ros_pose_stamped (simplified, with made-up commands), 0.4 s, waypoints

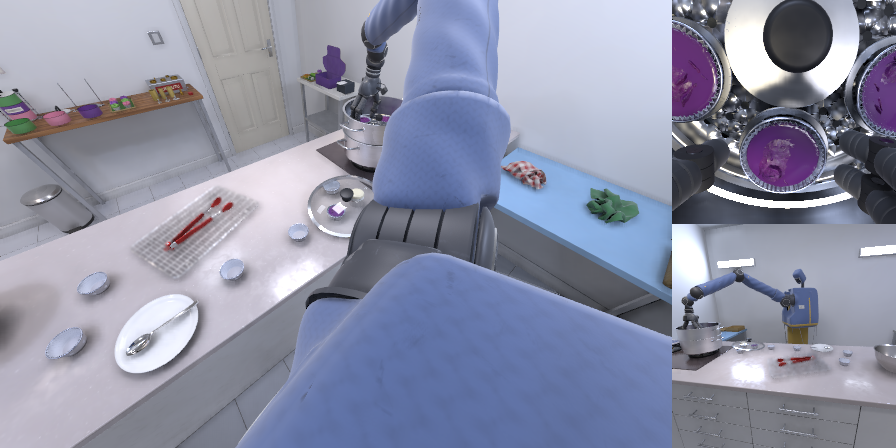R 481 -1111 199, 11 -3 -99, 35 94 1, 88, tips 0 -57 177, 15 55 178, -15 54 178. Base. Head -62 48. Camera 91 -82 663, 31 -58 -75, -88 -47 0
pose: {position: {x: 0.4814, y: -1.1109, z: 0.1991}, orientation: {x: 0.176, y: 0.983, z: -0.005, w: 0.057}}
gripper: {position: 0.0882}
thumb: {thumb_x: 0.0000, thumb_y: -0.0565, thumb_z: 0.1769}
index: {index_x: 0.0152, index_y: 0.0546, index_z: 0.1781}
middle: {middle_x: -0.0152, middle_y: 0.0538, middle_z: 0.1784}
base: {forward: 0.0000, left: 0.0000, turn_left: 0.000}
head: {pan: -1.084, tilt: 0.839}

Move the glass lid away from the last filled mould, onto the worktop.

pose: {position: {x: 0.4810, y: -1.1086, z: 0.2833}, orientation: {x: 0.176, y: 0.983, z: -0.005, w: 0.057}}
gripper: {position: 0.0885}
thumb: {thumb_x: 0.0000, thumb_y: -0.0562, thumb_z: 0.1769}
index: {index_x: 0.0152, index_y: 0.0542, index_z: 0.1780}
middle: {middle_x: -0.0152, middle_y: 0.0542, middle_z: 0.1784}
head: {pan: -1.066, tilt: 0.839}
